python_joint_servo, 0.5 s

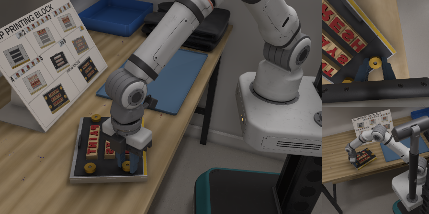R joints -43 41 90 0 49 -20, 498 404 45, 0 0 -100, -89 46 0, 26. Torso joints 434. Camera 397 988 655, 4 -81 -59, -100 -8 5
arm.servo_j([-0.745, 0.715, 1.567, 0.001, 0.861, -0.346])
arm.gripper.move(0.026)
torso.move(0.434)

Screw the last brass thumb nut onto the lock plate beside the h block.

arm.servo_j([-0.744, 0.715, 1.568, 0.003, 0.858, 0.858])
arm.gripper.move(0.016)
